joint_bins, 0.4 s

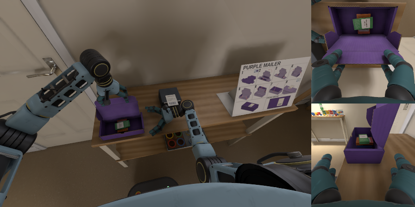R joints 9 -4 8 78 67 -95 -6, 448 -45 840, 1 95 -30, 100 -1 2, 112, tips 19 -76 126, 19 76 125, -19 76 125, -19 -76 125. L joints 64 28 -61 98 60 -103 -33, 511 103 989, 17 0 -99, 2 100 0, 93, tips 19 54 131, 19 -55 131, -19 -54 131, -19 54 131. Torso joints 731. Base. Head -12 53. Camera 127 -15 1423, 59 -12 -80, -20 -98 0

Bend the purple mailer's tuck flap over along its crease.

129 119 120 121 121 141 127 255 128 128 128 128 128 128 128 128 128 128 128 128 125 129 125 128 126 133 128 212 128 128 128 128 128 128 128 128 128 128 128 128 128 128 128 128 128 128
